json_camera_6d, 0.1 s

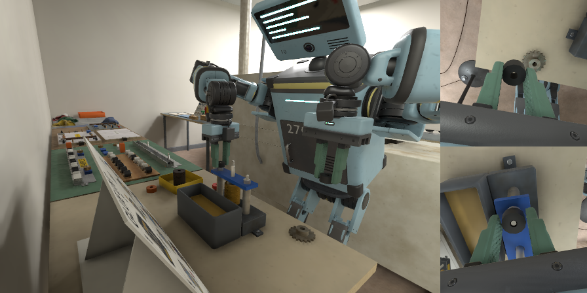R 1 48 702, -2 97 24, 77 -14 63, 31. L 219 57 460, -4 97 24, -59 -22 78, 26. Base. Camera 369, 2 -97 -24
{"right": {"position": [0.001, 0.048, 0.702], "rotation": [-0.643, -0.191, 0.742, 0.766, -0.141, 0.627], "gripper": 0.031}, "left": {"position": [0.219, 0.057, 0.460], "rotation": [-0.805, 0.117, -0.582, -0.592, -0.218, 0.776], "gripper": 0.026}, "base": [0.000, 0.000, 0.000]}

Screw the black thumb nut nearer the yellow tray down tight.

{"right": {"position": [0.001, 0.048, 0.702], "rotation": [-0.603, -0.197, 0.773, 0.798, -0.130, 0.589], "gripper": 0.042}, "left": {"position": [0.219, 0.057, 0.460], "rotation": [-0.805, 0.116, -0.582, -0.592, -0.218, 0.776], "gripper": 0.016}, "base": [0.000, 0.000, 0.000]}
